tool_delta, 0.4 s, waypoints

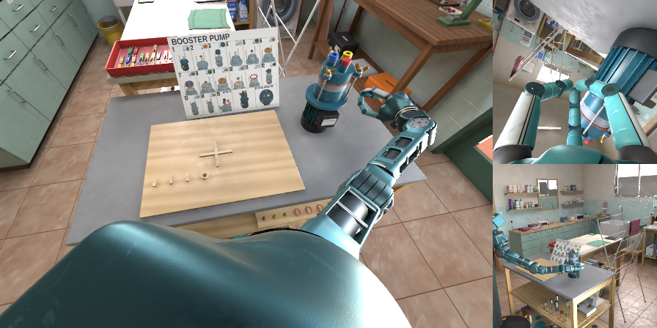R 425 437 576, -44 24 86, -89 0 -46, 4, tips 0 -13 150, 9 5 150, -7 4 150. Base. Head 34 57. Camera 590, 0 84 54, 100 0 0

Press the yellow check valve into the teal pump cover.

R500500500500500500496t500511494i486492490m515492489 B500500500
